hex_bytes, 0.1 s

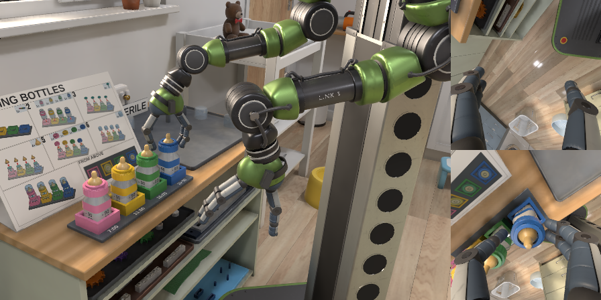R -135 475 1080, 0 100 1, 89 -1 46, 60, tips 0 -39 145, 12 38 147, -12 39 147. L 50 473 711, -30 95 -5, 94 30 16, 126, tips 0 75 145, 12 -74 147, -12 -74 147. Base. Camera 592, 2 41 91, 100 -5 0

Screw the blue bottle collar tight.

7F97FF80079C801644844800800800800800800800800800800800800800800800000800800800800800800800800800800800800
